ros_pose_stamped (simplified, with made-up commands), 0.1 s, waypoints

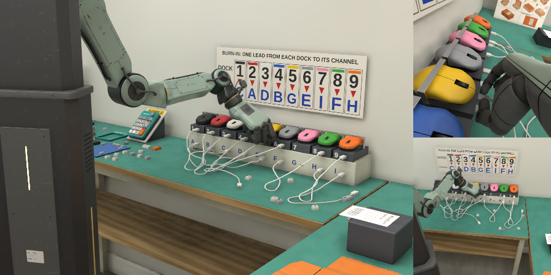R 486 -491 85, 31 -19 -93, -59 -81 -3, 0, tips 18 44 128, 25 71 132, 8 55 75, -14 52 67. Base. Camera -1298 -672 552, 95 20 -24, 21 -98 0
pose: {position: {x: 0.4863, y: -0.4913, z: 0.0847}, orientation: {x: 0.933, y: -0.308, z: 0.180, w: 0.041}}
gripper: {position: 0.0000}
thumb: {thumb_x: 0.0181, thumb_y: 0.0438, thumb_z: 0.1278}
index: {index_x: 0.0251, index_y: 0.0705, index_z: 0.1318}
middle: {middle_x: 0.0082, middle_y: 0.0546, middle_z: 0.0751}
ring: {ring_x: -0.0136, ring_y: 0.0524, ring_z: 0.0670}
base: {forward: 0.0000, left: 0.0000, turn_left: 0.000}

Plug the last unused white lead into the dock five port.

pose: {position: {x: 0.4919, y: -0.4913, z: 0.0841}, orientation: {x: 0.935, y: -0.302, z: 0.180, w: 0.042}}
thumb: {thumb_x: 0.0257, thumb_y: 0.0618, thumb_z: 0.1177}
index: {index_x: 0.0284, index_y: 0.0490, index_z: 0.1176}
middle: {middle_x: 0.0082, middle_y: 0.0538, middle_z: 0.0749}
ring: {ring_x: -0.0136, ring_y: 0.0523, ring_z: 0.0671}
base: {forward: 0.0002, left: 0.0000, turn_left: 0.001}
